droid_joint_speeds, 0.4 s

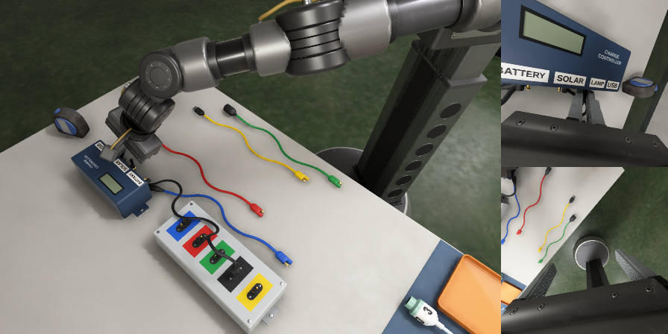R joints 147 -8 -133 101 -28 47 -157, 455 3 338, 0 0 -100, 0 -100 0, 110. L joints 84 5 -123 27 -36 24 -9, 795 170 46, 40 -26 -88, 52 -73 45, 8. Torso joints 778. Camera 648 706 660, -16 -58 -80, -98 22 3

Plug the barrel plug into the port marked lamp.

[0.00, 0.00, 0.00, 0.00, 0.00, 0.00, 0.00, 0.00, -0.01, -0.03, -0.04, -0.07, 0.02, 0.05, 0.01, 1.00, 0.000]
